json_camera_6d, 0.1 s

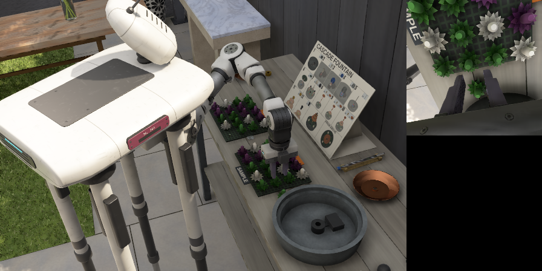R 256 126 1559, 9 79 60, 96 -23 16, 30. Base. Camera 1959, -10 -79 -60
{"arm": {"position": [0.256, 0.126, 1.559], "rotation": [-0.267, -0.563, 0.782, 0.959, -0.235, 0.159], "gripper": 0.030}, "base": [0.000, 0.000, 0.000]}

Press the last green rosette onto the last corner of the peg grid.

{"arm": {"position": [0.265, 0.159, 1.534], "rotation": [-0.301, -0.550, 0.779, 0.949, -0.252, 0.189], "gripper": 0.030}, "base": [0.000, 0.000, 0.000]}
